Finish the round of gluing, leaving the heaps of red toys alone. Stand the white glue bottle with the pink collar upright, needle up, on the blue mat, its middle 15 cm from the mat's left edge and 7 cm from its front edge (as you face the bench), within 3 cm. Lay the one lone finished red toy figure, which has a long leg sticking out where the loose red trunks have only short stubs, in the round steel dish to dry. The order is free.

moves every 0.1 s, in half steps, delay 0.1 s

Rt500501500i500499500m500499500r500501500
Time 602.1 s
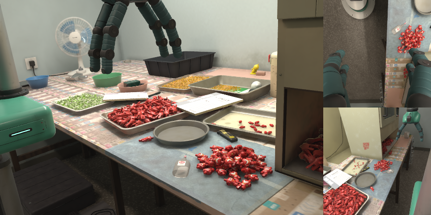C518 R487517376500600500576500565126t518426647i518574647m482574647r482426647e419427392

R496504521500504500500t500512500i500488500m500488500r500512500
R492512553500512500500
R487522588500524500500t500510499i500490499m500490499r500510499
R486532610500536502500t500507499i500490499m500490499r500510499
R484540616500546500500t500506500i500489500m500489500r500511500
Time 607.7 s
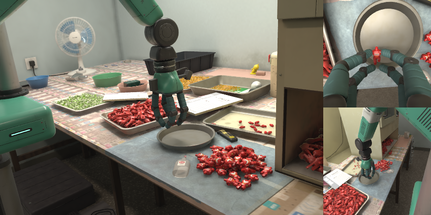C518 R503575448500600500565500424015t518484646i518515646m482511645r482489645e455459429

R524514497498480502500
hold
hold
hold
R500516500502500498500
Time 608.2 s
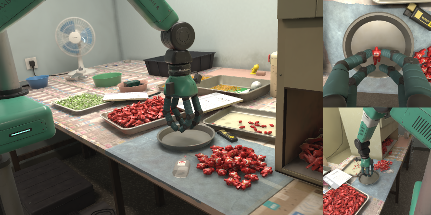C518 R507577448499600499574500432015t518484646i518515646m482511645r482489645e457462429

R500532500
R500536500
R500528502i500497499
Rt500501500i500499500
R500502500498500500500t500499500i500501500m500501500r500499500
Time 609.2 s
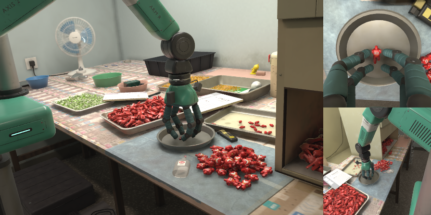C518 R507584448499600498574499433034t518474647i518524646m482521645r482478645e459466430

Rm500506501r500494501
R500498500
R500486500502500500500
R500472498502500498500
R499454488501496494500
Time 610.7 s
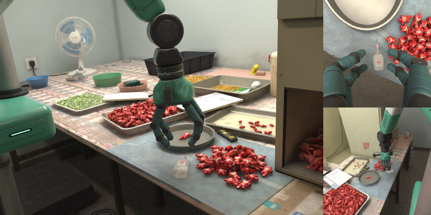C518 R503573410505600498597495476044t518470646i518530646m482530647r482470647e453451406

R499506490
R500500500
hold
R500502500
R500516500500500496500
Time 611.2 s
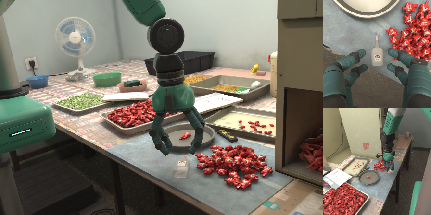C518 R503574407505600497597495478044t518470646i518530646m482530647r482470647e454451405

R500532502499500494500
R500542502500500498500
R500540500500500502500
R500532500500500504500
R500522500500500504500t500506500i500495500m500494500r500506500
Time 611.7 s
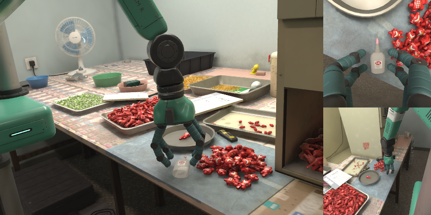C518 R503583407506600497597494478044t518470646i518530646m482530647r482470647e458457406

R504512500t500512500i500489500m500488500r500512500
R506504497t500512500i500489500m500488500r500512500
Rt500501500i500499500m500499500r500501500
R502502500t500499499i500499499m500495498r500505498
Rt500502498i500495497m500490496r500511496
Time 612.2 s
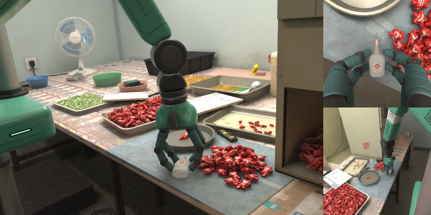C518 R504584407505600497597495478028t518479646i518522646m482524647r482475647e460458406

Rt500506498i500491497m500487496r500513496
Rm500488496r500513496
Rt500502499
hold
hold
hold
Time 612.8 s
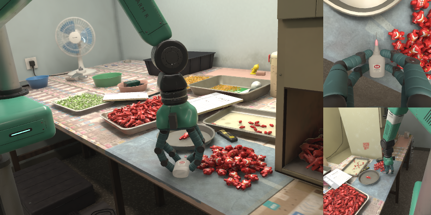C518 R504584407505600497597495478014t518484644i518514643m482523646r482476646e460458406

R498496500
R498482502500500498500
R496466504502498498500
R491454511513492507500
R486452520526486517500
R486460524541484522500
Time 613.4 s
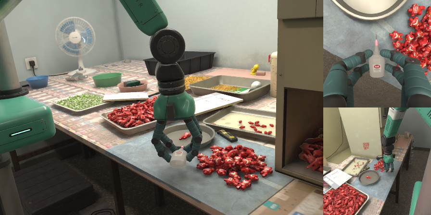C518 R502576409500600506598501483014t518484644i518514643m482523646r482476647e456453404

R484472524549484521500
R486480520554488516500
R486486518555490510500
R486490516557494506500
R486494516557496502500
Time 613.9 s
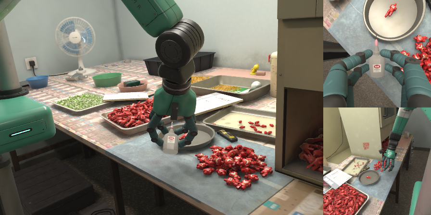C518 R497570416486586549599517498014t518484644i518514643m482523646r482476647e459457391

R485498514556500498500
R485500514556504496500
R483502512556510494500
R485504512553514490500
R483506512551518488500
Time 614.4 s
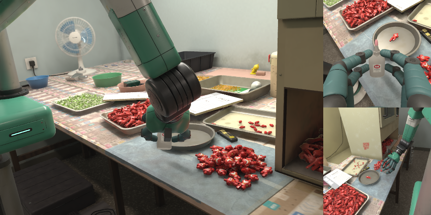C518 R494569421494554584599512500014t518484644i518514643m482523646r482476647e464469377

R481508514551522488500
R481510514547526487500
R482512516545532487500
R480514516539538486500
R480518516533542486500
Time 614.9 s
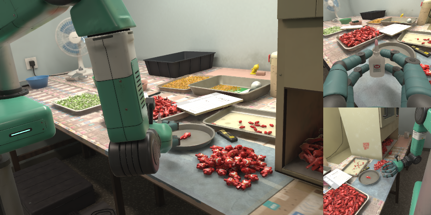C518 R490571425521516596597504478014t518484644i518514643m482523646r482476647e469486368

R483518514523540485500
R487518511515536488500
R493512507507522493500
hold
R500500500500500498500
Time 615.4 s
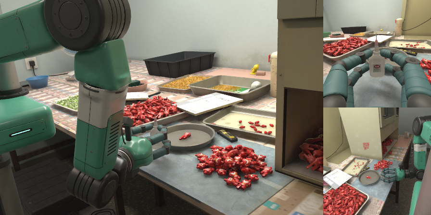C518 R488574427546502589589500454014t518484644i518514643m482523646r482476647e472498367

R500500500
hold
R500502500
R500510500
R500518500
R500522500
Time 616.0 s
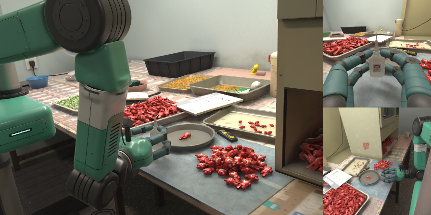C518 R488575427545502589589500455014t518484644i518514643m482523646r482476647e472500367

R498518500r500512496
Rt500495501i500505501m500495498r500507498
Rt500487503i500515503m500505500r500496500
Rt500482502i500521503m500512500r500489500
Rt500485501i500517502m500512500r500488500
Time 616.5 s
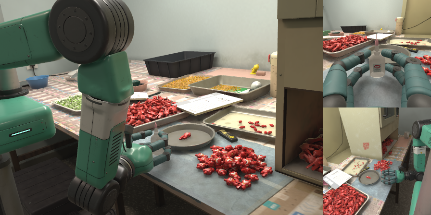C518 R488578427545502589589500455031t518475646i518522645m482526646r482474646e472503366

hold
Rr500496500
hold
hold
hold
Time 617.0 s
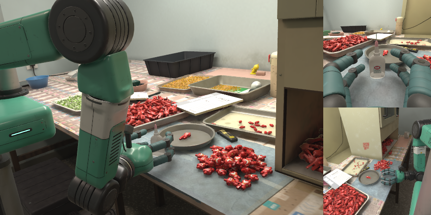C518 R488578427545502589589500455056t518464646i518535647m482536646r482464646e472503366

R495496490
R489488477t500494500i500507500m500506500r500494500
R482476464t500491500i500510500m500509500r500490500
R479464454
R475444450r500495500
